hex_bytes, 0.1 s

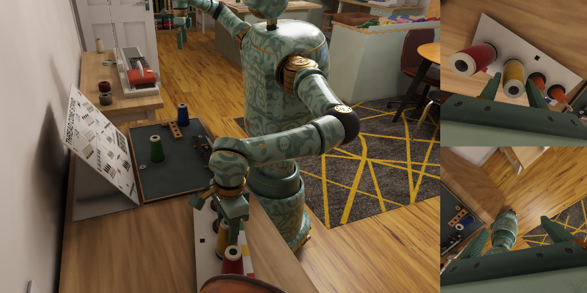R -175 371 1473, 0 100 0, 8 0 100, 110. L 22 562 505, -1 100 0, -40 0 92, 52. Base. Camera 666, 0 54 84, 100 -1 0

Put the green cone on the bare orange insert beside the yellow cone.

80080080080080080000080280D7AC800800800869800800800
